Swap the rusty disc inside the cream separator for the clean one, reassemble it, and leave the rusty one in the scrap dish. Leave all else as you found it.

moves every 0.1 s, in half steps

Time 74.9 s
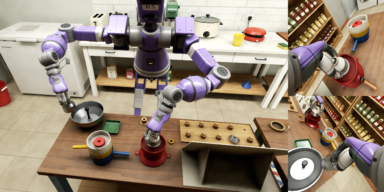C539 R399650430500600500549500413031t515523624i521569625m505569625r487564622e384595523 L511670387499600499565501576065t515493624i524413625m507413625r490460566e593624442

L502514500
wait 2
L500500500
Lt500496500i500503500m500503500
Lt500494500i500505500m500505500
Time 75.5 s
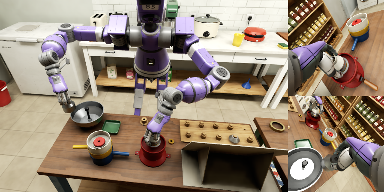C539 R399650430500600500549500413031t515523624i521569625m505569625r487564622e384595523 L511672387499600499565502576064t515492624i524414625m507414625r490460566e593625442

Li500505500
Lt500498500i500501500m500501500
Lt500497500i500501500m500501500r500500499
Lr500500497
Lt500497500i500502500m500502500
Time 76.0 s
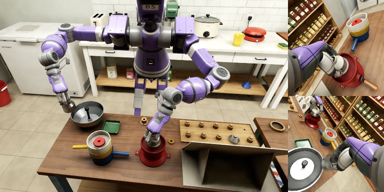C539 R399650430500600500549500413031t515523624i521569625m505569625r487564622e384595523 L511672387499600499565502576055t515487624i524418625m507417625r490460565e593625442

Lt500497500r500500497
hold
Lt500496500r500499499
Lm500502500
Li499502500
L500492500
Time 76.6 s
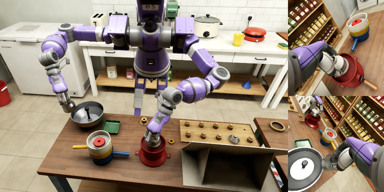C539 R399650430500600500549500413031t515523624i521569625m505569625r487564622e384595523 L511672387499600499565502576054t515487625i524418625m507418625r490459562e593625442

L500486500
L500488500
hold
hold
hold
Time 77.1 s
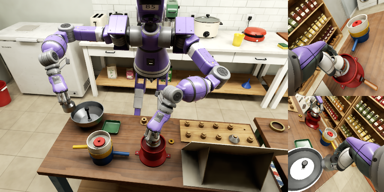C539 R399650430500600500549500413031t515523624i521569625m505569625r487564622e384595523 L511670387499600499565502576054t515487625i523418625m507418625r490459562e593625442

Rt502515497m500494497 L500484500
L500466500
L500444500
L506432506e509464491
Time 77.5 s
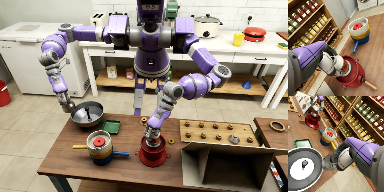C539 R399650430500600500549500413031t515523624i521569625m504569625r487564622e384595523 L511664387499600499565502576054t515487625i523418625m507418625r490459562e593622441

L531440522e535466508
L559464545e562478532
L578488557e577488551
L588506563e586490567
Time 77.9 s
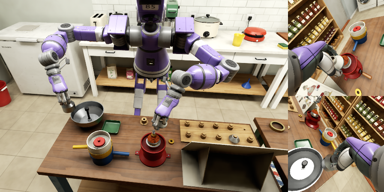C539 R399650430500600500549500413031t515523624i521569625m504569625r487564622e384595523 L519654393499600498565502576054t515487625i523418625m507418625r490459562e605616447

L592516561502498500500e587486577
L593516554502496500500
L597518544502494500500
L600520534500490500500
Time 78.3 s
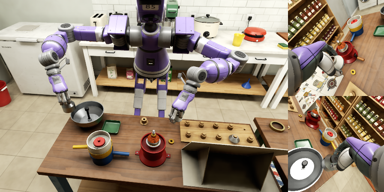C539 R399650430500600500549500413031t515523624i521569625m504569625r487564622e384595523 L542658407499600499563502578054t515487625i523418625m507418625r490459562e623612465

L606524524500486500500
L605524512502484500500
L608526503502482500500
L604526498500480500500
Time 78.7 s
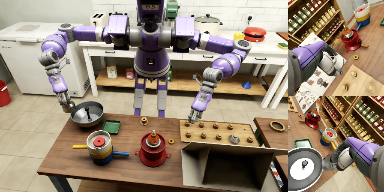C539 R399650430500600500549500413031t515523624i521569625m504569625r487564622e384595523 L566663410499600499553502585054t515487625i523418625m507418625r490459562e633605483

L604526496500478498500
L606526498502478498500
L606526498502480500500
L608526497500480500500
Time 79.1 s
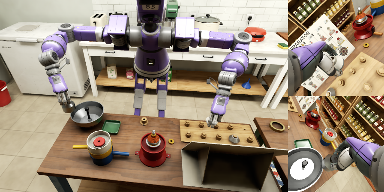C539 R399650430500600500549500413031t515523624i521569625m504569625r487564622e384595523 L589669409499600499539501592054t515487625i523418625m507418625r490459562e635598493

L606526496498478498500
L606528496500478498500
L604532498500480500500
L598540498500482500500
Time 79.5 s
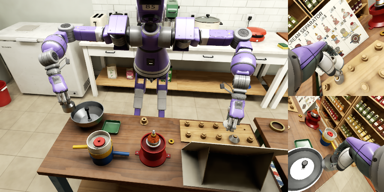C539 R399650430500600500549500413031t515523624i521569625m504569625r487564622e384595523 L612675408499600499524501597054t515487625i523418625m507418625r490459562e636595497

L574558498500486498500
L548570497500490498500
L526566498
L508548502500498500500
